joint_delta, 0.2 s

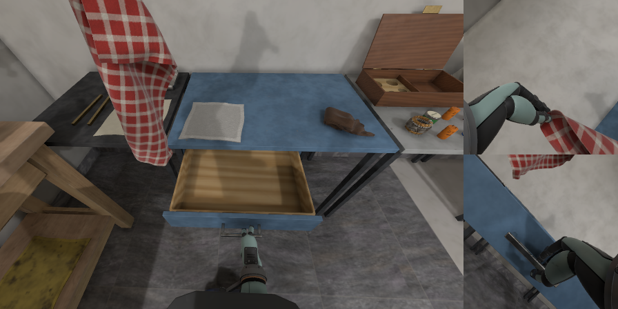R joints 1 16 -61 115 -48 -78 97, 346 -31 696, 57 0 -82, 82 -1 57, 4, tips 12 30 103, 18 47 105, 0 47 105. L joints 149 84 -87 92 104 -69 58, 558 240 1387, 64 -12 -76, -75 13 -65, 0, tips 13 -32 106, 18 -42 106, 3 -42 106. Torso joints 174. Base. Head 2 38. Camera 190 4 1285, 64 3 -77, 3 -100 -1

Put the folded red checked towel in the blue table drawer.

R499500499502500499499523t501484501i500516500m501515499 L500499500499500501500500t502479492i498512495m501507496 B500500500 E500500
